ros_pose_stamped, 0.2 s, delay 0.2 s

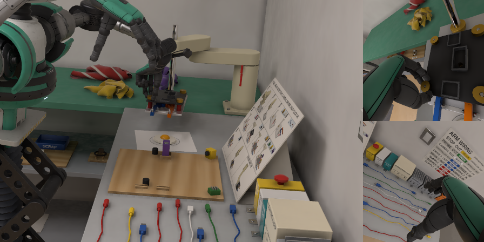R 394 -472 456, 0 0 -100, 100 0 0, 96, tips 15 -12 123, 21 106 124, 4 106 125, -13 107 122, -28 104 102. L 364 430 131, 0 0 -100, 55 -84 0, 20, tips 15 -28 124, 24 -62 125, 7 -63 125, -10 -41 66, -22 -40 59. Base. Camera 566 -1638 713, -4 95 -31, 99 7 8
right_pose: {position: {x: 0.3937, y: -0.4723, z: 0.4555}, orientation: {x: 0.707, y: 0.707, z: 0.001, w: 0.001}}
right_gripper: {position: 0.0960}
right_thumb: {thumb_x: 0.0150, thumb_y: -0.0120, thumb_z: 0.1231}
right_index: {index_x: 0.0211, index_y: 0.1057, index_z: 0.1242}
right_middle: {middle_x: 0.0040, middle_y: 0.1062, middle_z: 0.1253}
right_ring: {ring_x: -0.0125, ring_y: 0.1067, ring_z: 0.1216}
right_little: {little_x: -0.0282, little_y: 0.1044, little_z: 0.1022}
left_pose: {position: {x: 0.3635, y: 0.4296, z: 0.1312}, orientation: {x: -0.959, y: -0.285, z: 0.000, w: 0.001}}
left_gripper: {position: 0.0198}
left_thumb: {thumb_x: 0.0150, thumb_y: -0.0280, thumb_z: 0.1242}
left_index: {index_x: 0.0240, index_y: -0.0622, index_z: 0.1254}
left_middle: {middle_x: 0.0065, middle_y: -0.0634, middle_z: 0.1248}
left_ring: {ring_x: -0.0097, ring_y: -0.0406, ring_z: 0.0656}
left_little: {little_x: -0.0217, little_y: -0.0396, little_z: 0.0593}
base: {forward: 0.0000, left: 0.0000, turn_left: 0.000}

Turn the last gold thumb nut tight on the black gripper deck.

right_pose: {position: {x: 0.3933, y: -0.4721, z: 0.4557}, orientation: {x: 0.707, y: 0.707, z: 0.002, w: 0.001}}
right_thumb: {thumb_x: 0.0149, thumb_y: -0.0119, thumb_z: 0.1231}
right_index: {index_x: 0.0211, index_y: 0.1056, index_z: 0.1243}
right_middle: {middle_x: 0.0039, middle_y: 0.1062, middle_z: 0.1253}
right_ring: {ring_x: -0.0126, ring_y: 0.1067, ring_z: 0.1216}
left_pose: {position: {x: 0.3628, y: 0.4294, z: 0.1313}, orientation: {x: -0.999, y: 0.037, z: 0.002, w: 0.001}}
left_gripper: {position: 0.0025}
left_thumb: {thumb_x: 0.0157, thumb_y: -0.0427, thumb_z: 0.1196}
left_index: {index_x: 0.0227, index_y: -0.0555, index_z: 0.1230}
left_middle: {middle_x: 0.0060, middle_y: -0.0589, middle_z: 0.1222}
left_ring: {ring_x: -0.0097, ring_y: -0.0406, ring_z: 0.0605}
left_little: {little_x: -0.0206, little_y: -0.0396, little_z: 0.0560}
base: {forward: 0.0000, left: 0.0001, turn_left: 0.000}
